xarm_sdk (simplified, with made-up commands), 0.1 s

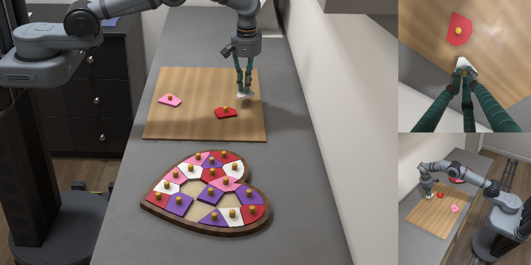R 721 95 868, 3 0 -100, -99 11 -3, 14. Base. Camera 671 -1296 1622, -7 83 -56, 100 8 0
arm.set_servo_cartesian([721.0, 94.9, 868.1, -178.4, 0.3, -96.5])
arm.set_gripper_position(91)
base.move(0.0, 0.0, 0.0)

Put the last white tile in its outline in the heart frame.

arm.set_servo_cartesian([709.9, 43.9, 880.2, -178.8, 0.2, -100.0])
arm.set_gripper_position(52)
